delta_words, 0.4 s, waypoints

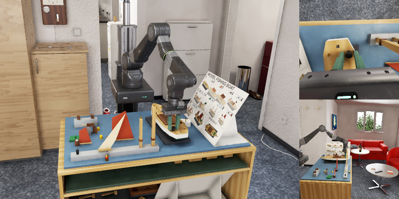R 129 604 1235, 0 100 -4, -95 -2 -32, 27. Base. Camera 713, 1 35 94, 100 -3 0

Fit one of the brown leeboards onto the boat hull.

R left 10 up 30 away 4 tipaway 0 open 7 B500500500
